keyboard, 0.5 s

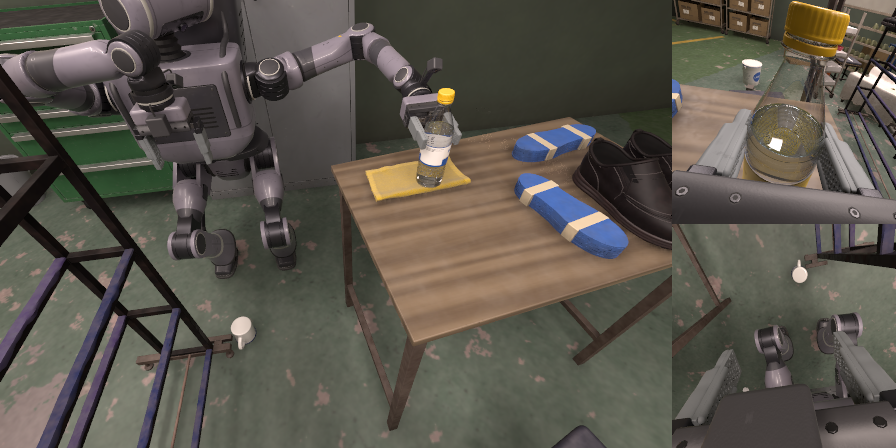R -348 367 578, 0 100 0, -99 0 -13, 94. L 200 358 600, 17 20 -96, -98 -1 -18, 63. Camera 1238, -4 71 70, 100 5 0

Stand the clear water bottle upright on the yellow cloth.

L> a64 f10 w41 e6 x8
